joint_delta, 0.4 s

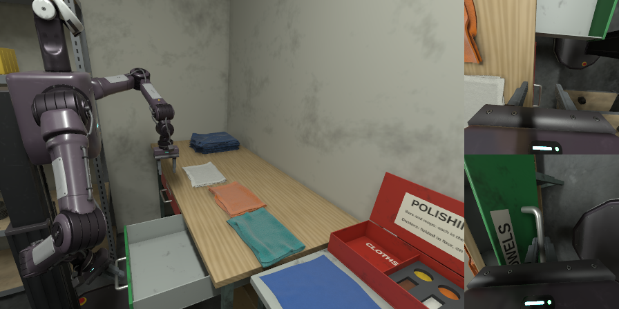R joints 6 39 -126 90 85 -40 -35, 138 -202 717, 66 -2 -75, -75 2 -66, 12. L joints 103 30 -120 115 -64 1 80, 395 112 959, -1 1 -100, -100 4 1, 56. Torso joints 819. Base. Camera 187 -972 1441, 43 84 -34, 89 -45 3

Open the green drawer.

R459500525492502521491488 L501500500502499499502500
